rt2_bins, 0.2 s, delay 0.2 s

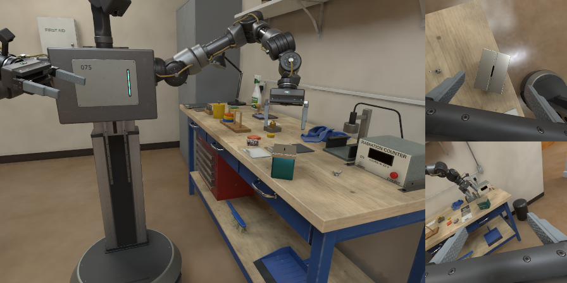R 449 -70 306, 29 91 -29, 93 -34 -16, 110. L 452 561 166, 33 -21 -92, -55 -83 0, 110. Camera 1173 67 370, -90 30 -30, 31 95 1

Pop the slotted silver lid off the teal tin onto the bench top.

0 128 128 128 128 128 128 0 128 128 128 128 128 128 0
